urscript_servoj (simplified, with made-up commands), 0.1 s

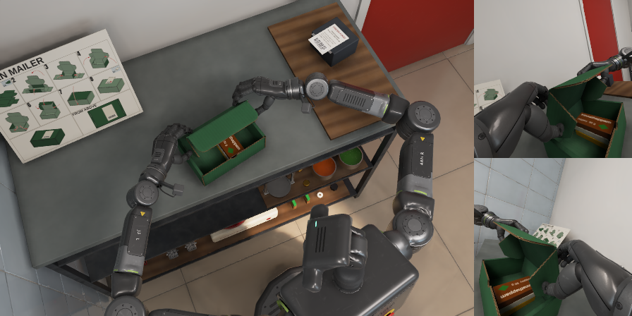R joints 98 51 -80 91 130 -24 -19, 624 -98 1007, 18 71 -68, 67 42 61, 47, tips 15 16 124, 21 79 125, 4 77 125, -12 78 121, -28 80 109. L joints 110 52 -97 92 -28 19 146, 622 100 1008, 18 -71 -68, -67 42 -61, 47, tips 15 -16 124, 21 -79 125, 4 -78 125, -12 -78 121, -28 -80 109. Torso joints 168. Base. Camera 30 275 2191, 36 -20 -91, -56 -83 -4
right: servoj([1.7097, 0.8889, -1.3957, 1.5895, 2.2770, -0.4255, -0.3265])
right: rq_move(130)
right: set_thumb([0.015, 0.016, 0.124])
right: set_index([0.021, 0.079, 0.125])
right: set_middle([0.004, 0.077, 0.125])
right: set_ring([-0.012, 0.078, 0.121])
right: set_little([-0.028, 0.080, 0.109])
left: servoj([1.9148, 0.9006, -1.6887, 1.5987, -0.4851, 0.3364, 2.5471])
left: rq_move(130)
left: set_thumb([0.015, -0.016, 0.124])
left: set_index([0.021, -0.079, 0.125])
left: set_middle([0.004, -0.078, 0.125])
left: set_ring([-0.012, -0.078, 0.121])
left: set_little([-0.028, -0.080, 0.109])
set_torso([0.168])
set_base([0.000, 0.000, 0.0000])

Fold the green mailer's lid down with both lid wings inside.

right: servoj([1.6608, 0.8922, -1.3570, 1.5893, 2.2796, -0.4694, -0.4124])
right: rq_move(131)
right: set_index([0.021, 0.078, 0.125])
right: set_ring([-0.012, 0.077, 0.121])
left: servoj([1.8810, 0.9094, -1.6702, 1.6038, -0.5033, 0.3704, 2.4815])
left: rq_move(135)
left: set_thumb([0.016, -0.019, 0.124])
left: set_index([0.021, -0.077, 0.125])
left: set_middle([0.004, -0.077, 0.125])
left: set_ring([-0.012, -0.075, 0.121])
left: set_little([-0.028, -0.077, 0.109])
